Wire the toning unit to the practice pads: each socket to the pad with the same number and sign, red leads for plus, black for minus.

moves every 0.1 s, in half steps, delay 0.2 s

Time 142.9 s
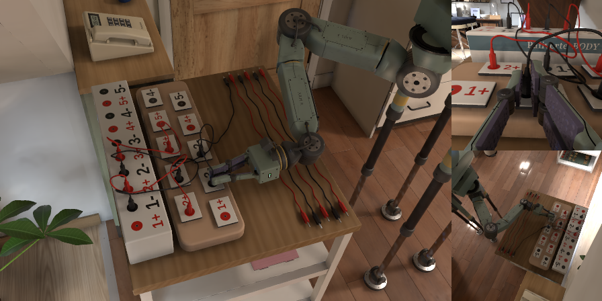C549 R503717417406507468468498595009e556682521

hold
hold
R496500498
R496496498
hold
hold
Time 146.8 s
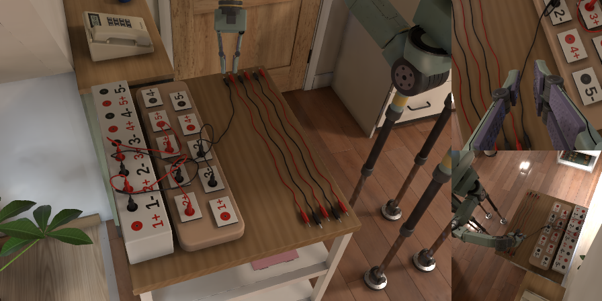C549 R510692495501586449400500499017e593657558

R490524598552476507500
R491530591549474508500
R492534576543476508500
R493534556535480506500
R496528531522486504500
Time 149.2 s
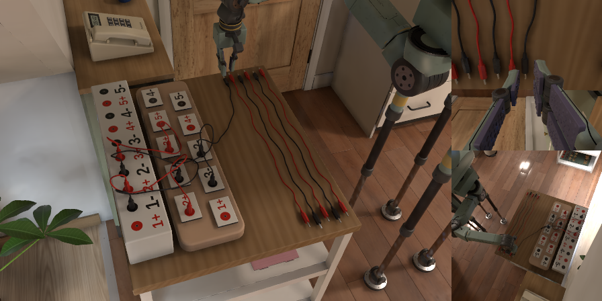C549 R511716521498600506405500469017e593658558

R501538498
R500522500
R500510500
hold
hold
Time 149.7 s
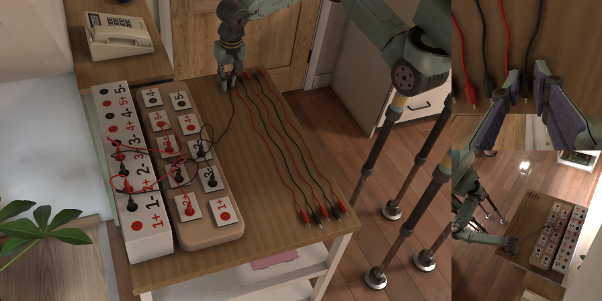C549 R511728520498600505405500469017e592663560

R500504500500502500482
hold
R500504500501500498500
hold
R502504501
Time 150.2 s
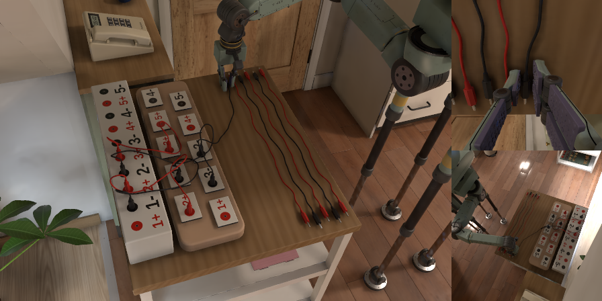C549 R511728520498600505405499470013e592663560

hold
hold
hold
hold
hold
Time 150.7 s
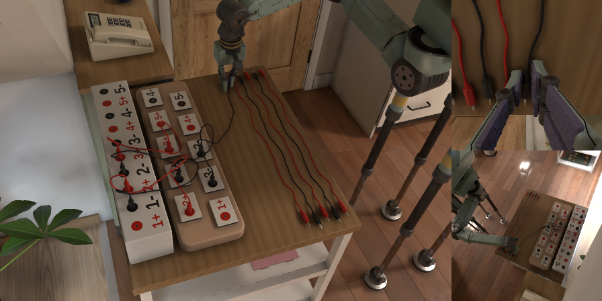C549 R511728520498600505405500469011e592663560

R502502501
R502490496498498495500
R503474490492494489500
R496446471480488477500
R491428454472486466500
R486422438466490461500
R480422428461496461500
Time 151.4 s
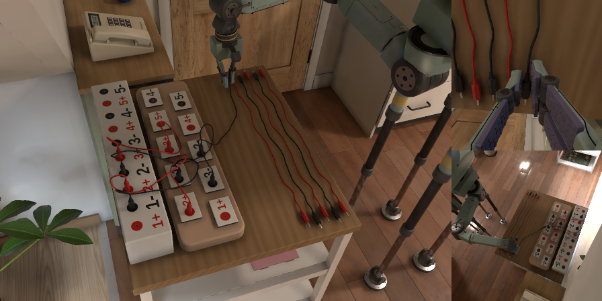C549 R511720516510599495407507463011e589663557

R476430426459506465500
R476440426459516469500e442514441
R474448430459524475500e461508457
R472454433458530482500e477514478
R472460439460536487500e496522503
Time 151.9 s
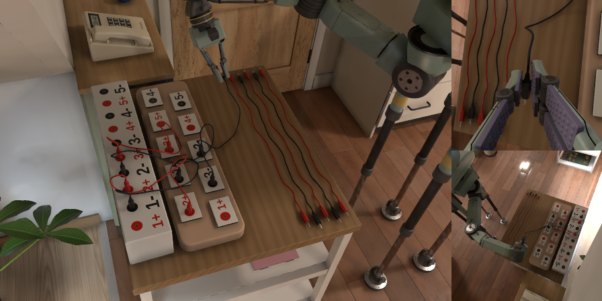C549 R505702497537584461410522462011e571666541

R470464443460540491500
R468468447462542497500
R467470448462544501500
R465472452464544505500
R463474453465546508500
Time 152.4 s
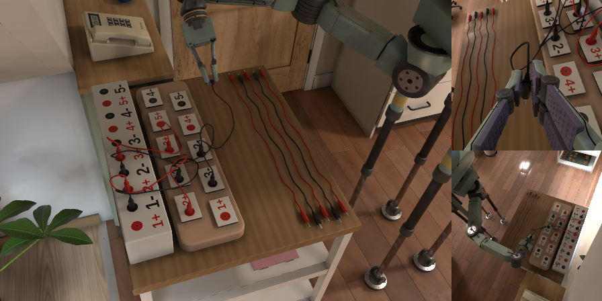C549 R497692482524561424403520485011e570672542

R462476455468546511500
R460478454471548515500e543532548
R456478454472548516500e541526540
R453480455476550517500
R449484455480550519500
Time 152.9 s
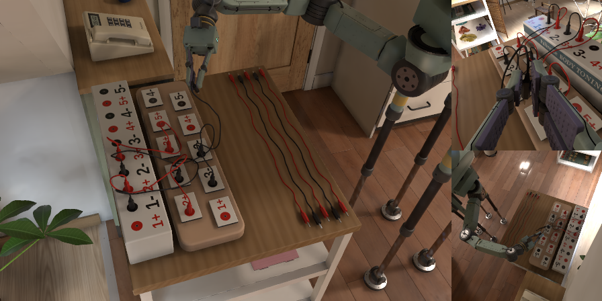C549 R487686469485537408403512520011e579681554

R445484453481550520500
R440486449485552522500
R438490445490552520500
R430494439492554516500
R423500438496554513500e453332390
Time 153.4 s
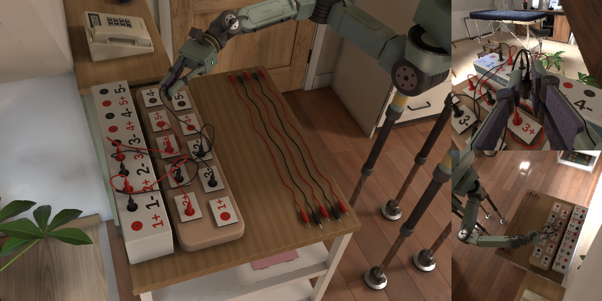C549 R472682457442516420420504560011e583681557

R413510436497556510500e438356354
R408522442501558507500e429422348
R423542453504550502500e431494382
R441562465504540497500e437544418
R468558484502524496500e459558465
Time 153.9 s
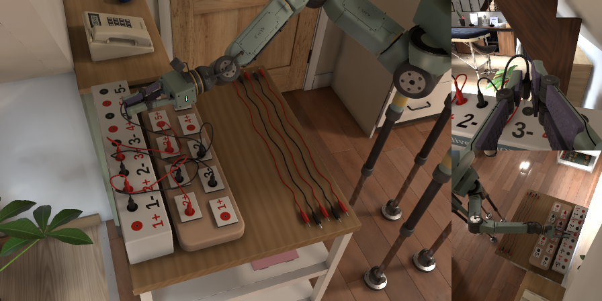C549 R451685440411506455455500589011e569652531

R487542494
R496522498
hold
hold
hold
